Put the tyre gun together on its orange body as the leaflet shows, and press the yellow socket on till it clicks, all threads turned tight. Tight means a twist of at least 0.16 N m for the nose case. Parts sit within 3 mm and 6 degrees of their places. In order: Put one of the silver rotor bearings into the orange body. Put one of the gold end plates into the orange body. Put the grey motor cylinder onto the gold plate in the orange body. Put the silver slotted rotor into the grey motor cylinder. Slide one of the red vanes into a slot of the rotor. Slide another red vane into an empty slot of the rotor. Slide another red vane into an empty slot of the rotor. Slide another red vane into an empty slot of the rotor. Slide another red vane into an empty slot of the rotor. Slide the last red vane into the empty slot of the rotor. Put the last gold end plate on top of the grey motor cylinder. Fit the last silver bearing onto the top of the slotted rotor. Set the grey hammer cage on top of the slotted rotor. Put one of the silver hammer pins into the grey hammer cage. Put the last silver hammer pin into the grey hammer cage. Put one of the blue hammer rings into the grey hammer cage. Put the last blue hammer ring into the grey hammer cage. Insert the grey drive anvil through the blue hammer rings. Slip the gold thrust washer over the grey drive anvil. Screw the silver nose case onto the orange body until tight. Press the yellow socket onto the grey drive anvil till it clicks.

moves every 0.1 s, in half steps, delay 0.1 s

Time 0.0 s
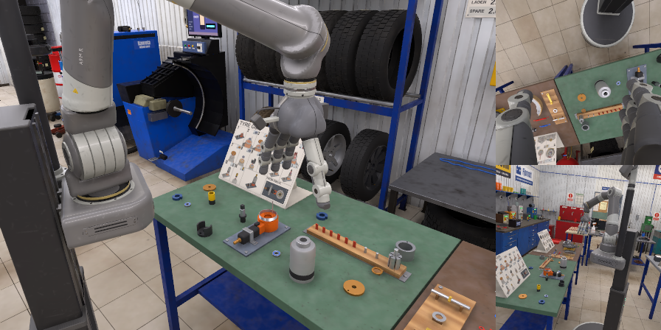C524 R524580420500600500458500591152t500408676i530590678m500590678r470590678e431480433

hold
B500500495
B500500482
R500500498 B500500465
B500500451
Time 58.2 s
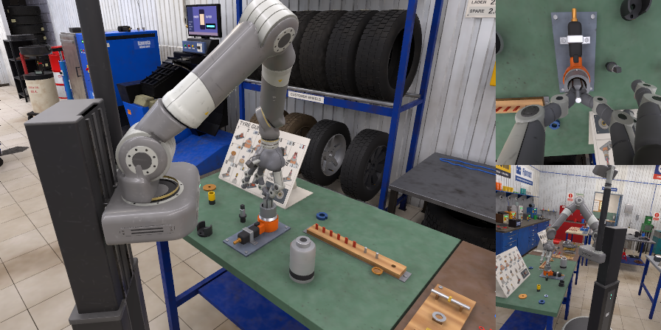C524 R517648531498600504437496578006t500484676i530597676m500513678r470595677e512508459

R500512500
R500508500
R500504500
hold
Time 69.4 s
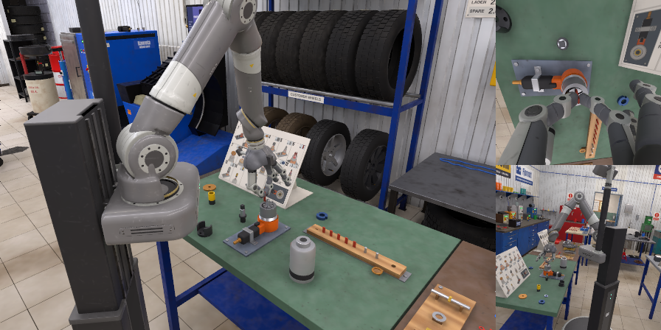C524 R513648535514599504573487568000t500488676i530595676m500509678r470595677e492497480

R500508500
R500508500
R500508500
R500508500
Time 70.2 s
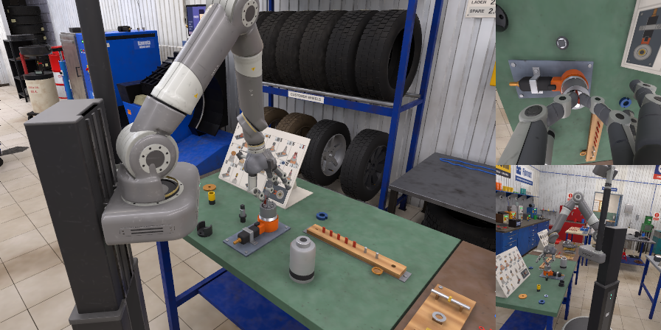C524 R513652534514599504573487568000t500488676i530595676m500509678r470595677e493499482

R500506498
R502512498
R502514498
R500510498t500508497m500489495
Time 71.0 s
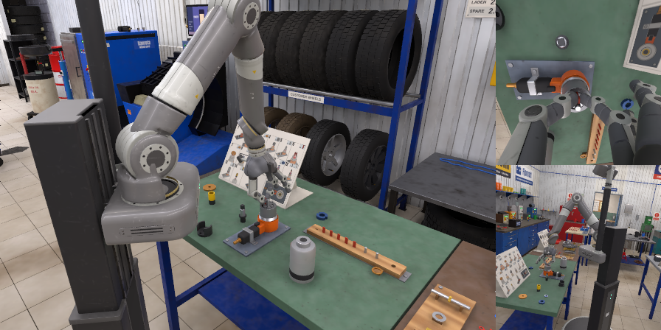C524 R514655534514599504573487568000t500488676i530595676m500511678r470595677e494500484

Rt500495500m500503499
Rt500493501i500514493m500504500r500515492
Rt500493501i500520489r500520488
R500498500t500493501i500522486r500520487
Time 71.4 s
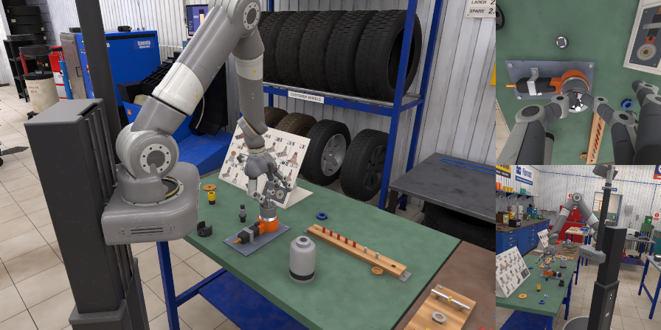C524 R514655534514599504573487568007t500485675i530602673m500515678r470603673e494500484

R500494500t500493501i500515489r500515489
R500488500i500511492r500511492
R500478498t500501500r500507494
R500472498i500504497
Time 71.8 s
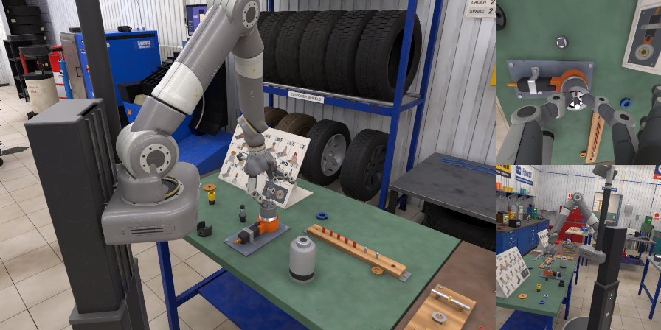C524 R514653534514599504572487568014t500478676i530622659m500516678r470622659e493499483

R500474500t500503500
R500480500
R500488500
R500496500r500501500
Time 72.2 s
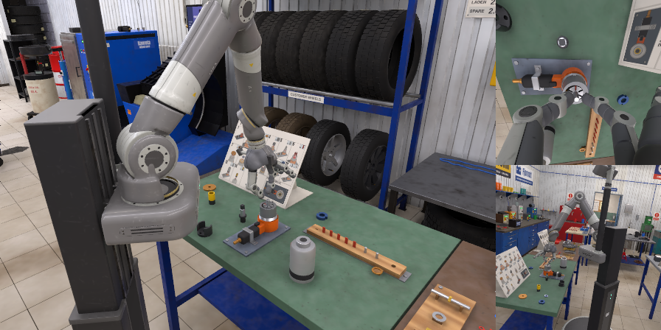C524 R514647534514599504572487568012t500481676i530625657m500516678r470624657e491496479

hold
hold
R514492495t500499500m500502500
R533488489
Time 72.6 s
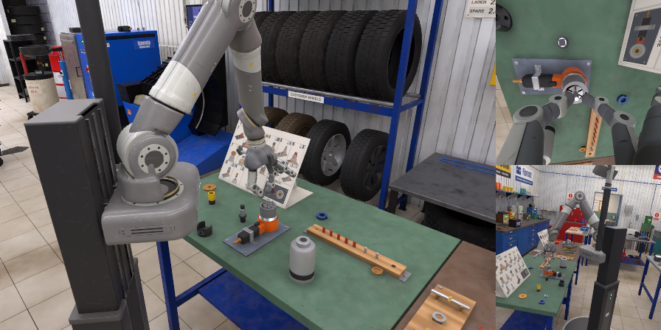C524 R514647534514599504572487568011t500481676i530625657m500516678r470625657e491496479

R557494481
R577504473502500502500
R591514470502500504500
R598522466502500504500
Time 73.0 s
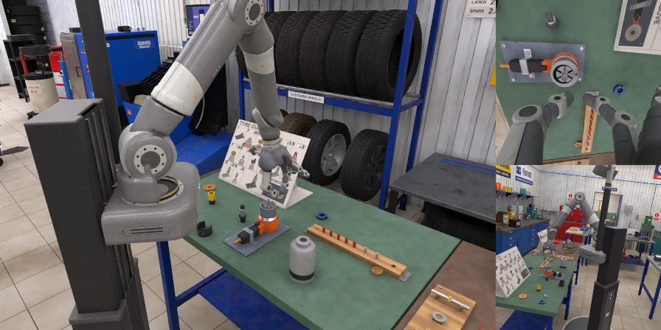C524 R528647529513599504573488568014t500480676i530625657m500518678r470625657e496497473

R600528466502500504500e566544459
R600534466e566552461
R596544468502500502500e559556469
R587552472502500502500
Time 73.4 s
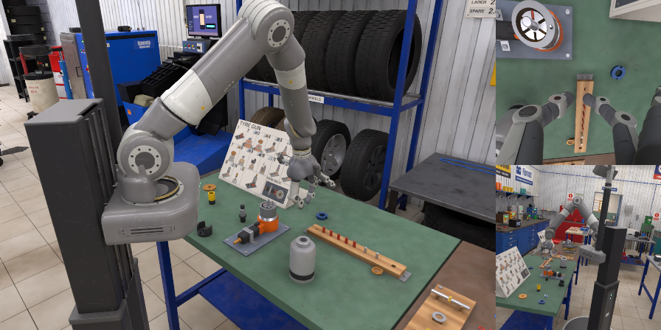C524 R550654522509599505573490568014t500480676i530625657m500518678r470625657e511507464

R571556475502500502500
R551554482
R528542491
R510528496
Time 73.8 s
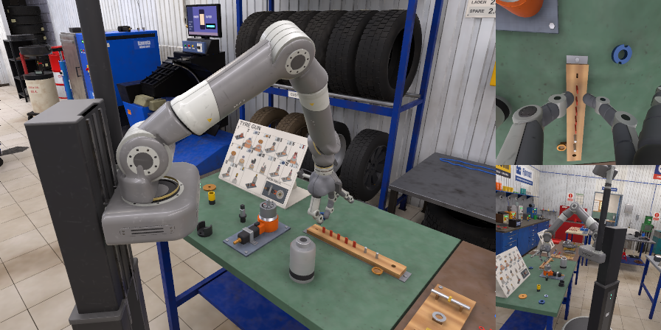C524 R564666517507600506573491568014t500480676i530625657m500518678r470625657e522521460

R500514500
hold
R500500500
hold
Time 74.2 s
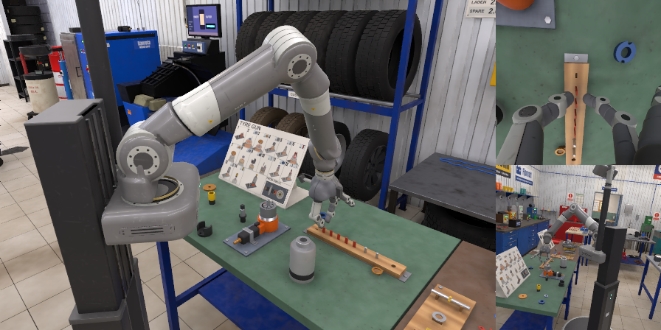C524 R565669517508599506573490568014t500480676i530625657m500518678r470625657e523523461

R500502500
R502508498
R502518498500500502500
R500522498
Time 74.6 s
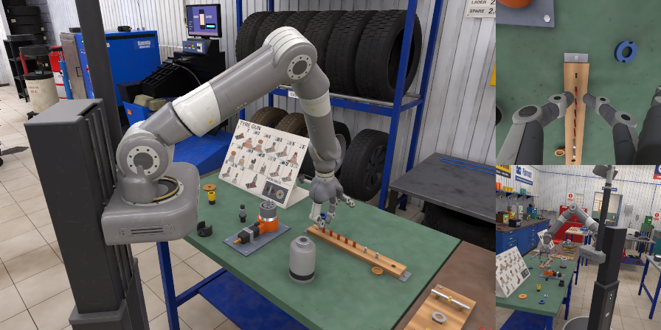C524 R565670517508599506573490568014t500480676i530625657m500518678r470625657e524524461

R500520498
R500514500
R500510500
R500508500
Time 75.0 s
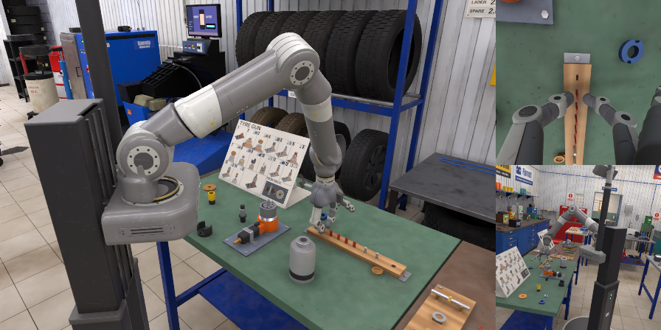C524 R565674516507600506573491568014t500480676i530625657m500518678r470625657e525527462

R500506500
hold
hold
Rt500505500m500496500
hold
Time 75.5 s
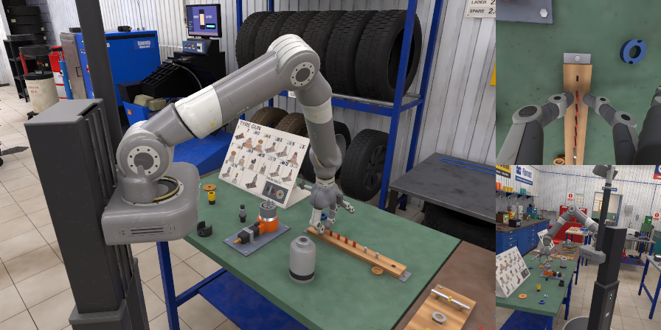C524 R565675516507600506573491568014t500480676i530625657m500518678r470625657e526528463

Rt500505500m500496500
Rt500505500m500495500
Rt500505500
Rt500505500m500495500
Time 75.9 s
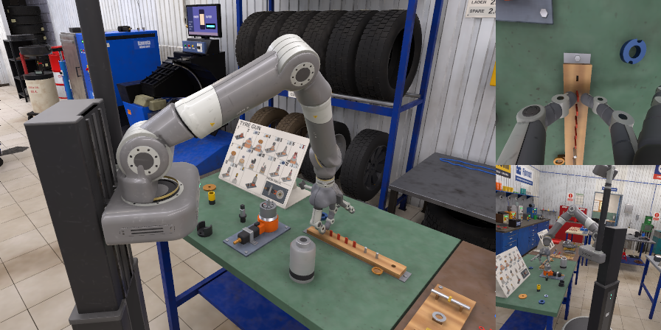C524 R565675516507600506573491568004t500486676i530625657m500513678r470625657e526528463

Rt500501500m500498500
Rt500504498i500499501m500494497r500499501
Rt500507496i500496504m500488494r500495504
R500498500t500511495i500491507m500484493r500492507
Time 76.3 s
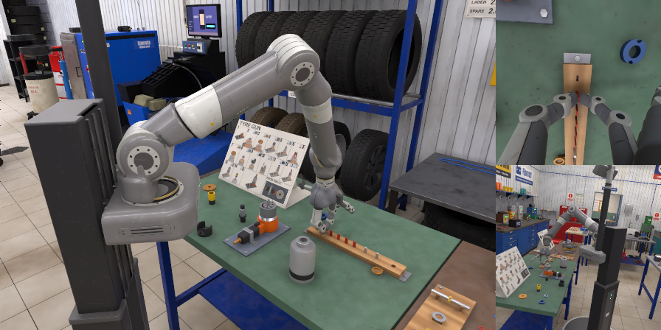C524 R565675516507600506573491568000t500488676i530624658m500510678r470624657e526528462

R500494500i500491507m500485493r500493506
R500490500i500492506r500492506
R500486500i500492505r500491506
R500484500i500492505r500492505
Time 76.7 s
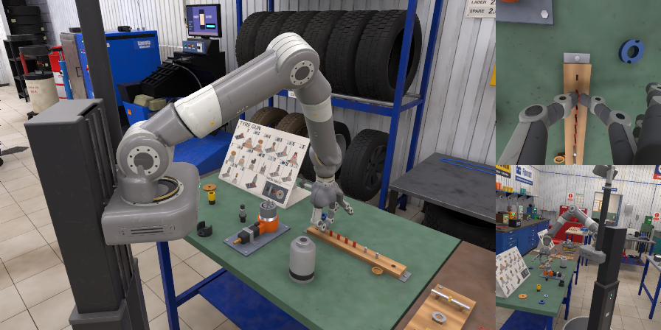C524 R565673516507600506573490568000t500489676i530614666m500510677r470614666e525527462

R498480500i500492505r500492505
R498474500i500492505r500492505
R500468500i500492505r500492505
R502468500i500492504r500494503
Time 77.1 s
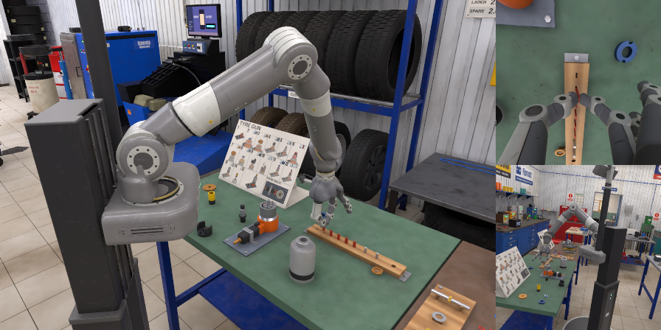C524 R565668517507600506573490568000t500489676i530604672m500510677r470604672e524524461

R500472500
R498484500i500496502r500497501
Ri500497501r500496501
hold
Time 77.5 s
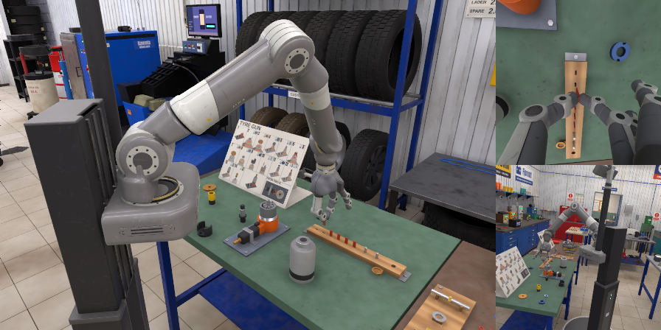C524 R565663517507600506573490568000t500489676i530597676m500510677r470598675e522520459

Rr500497501
R500498500
R496486500502500500500
R490472502
R472460505
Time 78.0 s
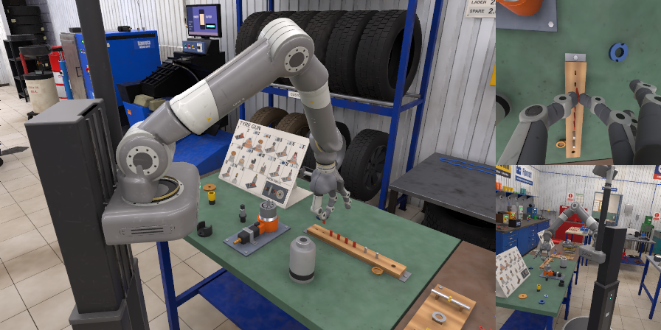C524 R565661517507599507573490568000t500489676i530595676m500510677r470595676e521519459

R451452512502500500500e470456491
R431454517e464454494
R421462516502500502500e458454502
R415470520504500502500e458456508
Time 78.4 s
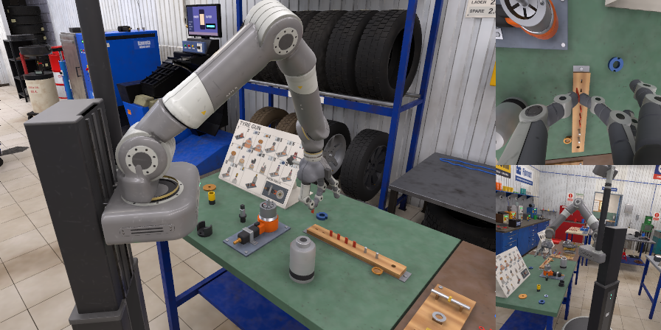C524 R552651519507599509573489567000t500489676i530595676m500510677r470595676e514510457

R413474522504502502500e457458510
R411480520504502502500e459464514
R411486518e461470518
R421496516502500502500
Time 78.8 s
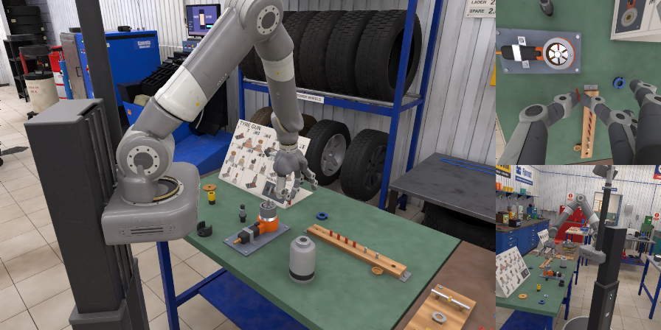C524 R533646524507599512574487566000t500489676i530595676m500510677r470595676e504501460

R435504515502500502500
R457508510
R478512505
R492508502
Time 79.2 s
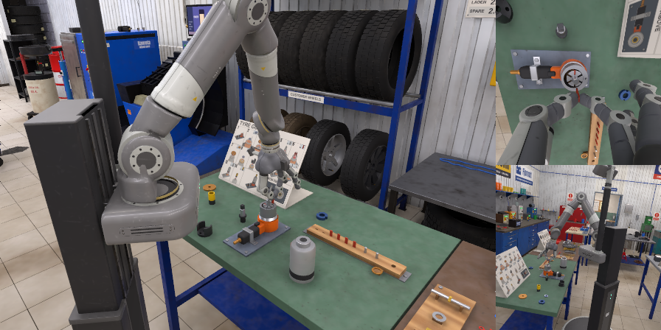C524 R520647527507599512574487566000t500489676i530595676m500510677r470595676e498497465

hold
hold
hold
R498504500
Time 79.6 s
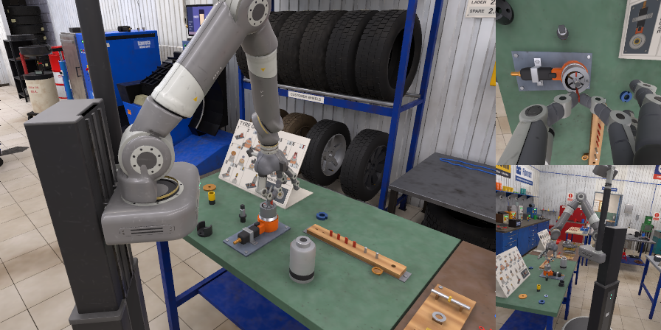C524 R520648527506599512574487566000t500489676i530595676m500510677r470595676e498497466

R498508502
R498512502
R500514500
R500514500
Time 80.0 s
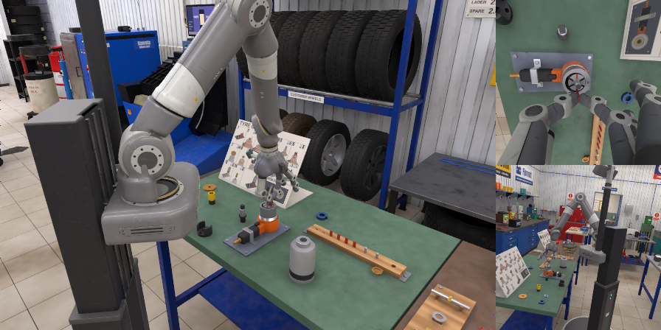C524 R519650527506599512574487566000t500489676i530595676m500510677r470595676e499498468

R500510500
R500506500
hold
hold
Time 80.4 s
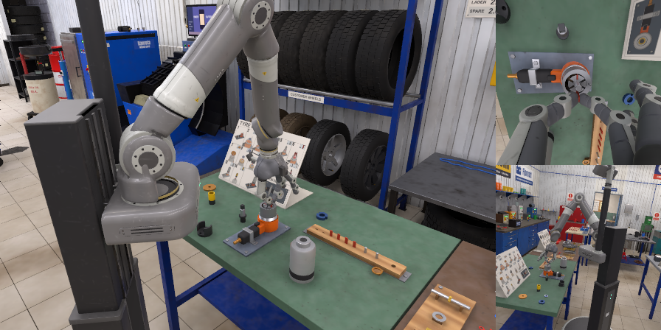C524 R520652527506599512574487566000t500489676i530595676m500510677r470595676e500499469

hold
R498506500
R498512502
R498514502
R500510500t500507497m500489496
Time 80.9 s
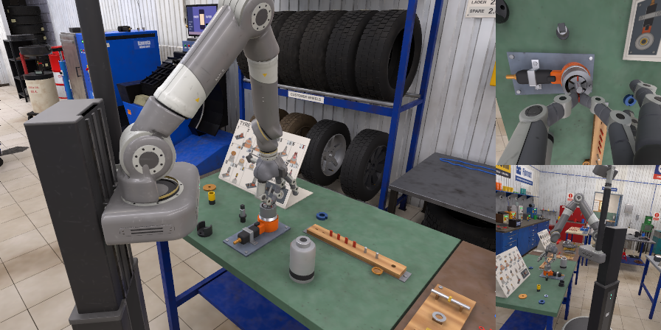C524 R519654528506599512574487566000t500489676i530595676m500510677r470595676e500500471

R500504500t500503499m500496499
Rt500499500m500501500
Rt500498500m500502500
Rt500496500m500503499
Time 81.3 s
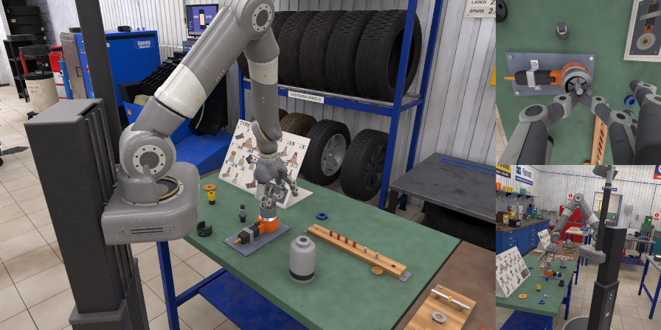C524 R519655528506599512574487566000t500488676i530595676m500512678r470595676e501500472

Rt500495500m500503499
Rt500493500i500514493m500504500r500514493
Rt500493501i500520489r500520489
Rt500494501i500520488
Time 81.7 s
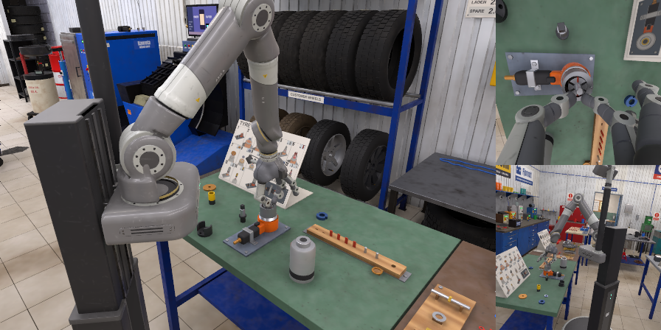C524 R519655528506599512574487566008t500484675i530602673m500515677r470602673e501500472

R500494498t500495501i500516489r500515489
R500488498t500495501i500511491r500512491
R500478500t500499500r500509493
R500472500t500502500
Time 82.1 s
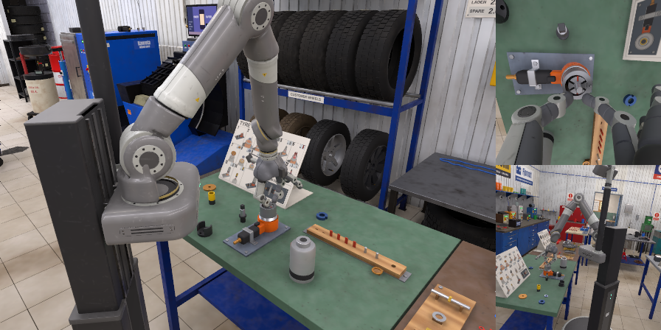C524 R519653528506599512574487566014t500479676i530622659m500516678r470622659e500500471

R500474500i500502498
R500480500r500501499
R500488500
hold
